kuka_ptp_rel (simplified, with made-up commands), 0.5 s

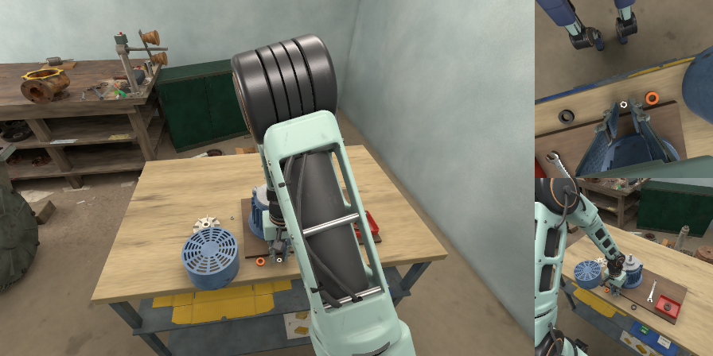R joints -23 36 -20 123 26 26 -18, 424 40 29, -1 0 -100, -1 100 0, 24. Torso joints 384. Base. Head -7 40. Camera 4 125 709, 76 -9 -65, -11 -99 0

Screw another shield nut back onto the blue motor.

PTP_REL {A1 0.53, A2 1.20, A3 0.58, A4 -0.37, A5 0.87, A6 -0.78, A7 -0.77}
GRIP(0.0)
